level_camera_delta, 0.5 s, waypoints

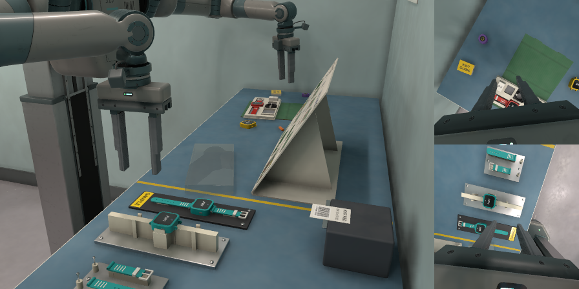R -155 335 720, 0 100 0, -97 -1 24, 57. L 281 361 1608, 9 100 4, 40 0 -91, 55. Base. Camera 472, 0 38 93, 100 1 0

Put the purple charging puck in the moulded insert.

R500500500 L601521613511407490500 B500500500
